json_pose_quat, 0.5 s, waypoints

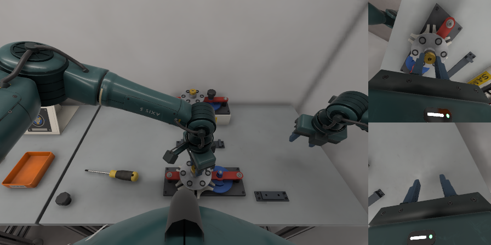R 460 -398 118, 29 -13 -95, -38 -93 1, 50. L 370 -37 99, 1 0 -100, 93 36 0, 27. Base. Head 0 46. Camera 110 0 565, 70 0 -72, 0 -100 0
{"right": {"position": [0.460, -0.398, 0.118], "rotation": [0.034, 0.969, -0.189, 0.158], "gripper": 0.050}, "left": {"position": [0.370, -0.037, 0.099], "rotation": [0.003, 0.568, 0.823, 0.001], "gripper": 0.027}, "base": [0.000, 0.000, 0.000], "head": [0.001, 0.799]}

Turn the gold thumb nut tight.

{"left": {"rotation": [0.003, 0.552, 0.834, 0.000], "gripper": 0.042}, "head": [0.003, 0.797]}
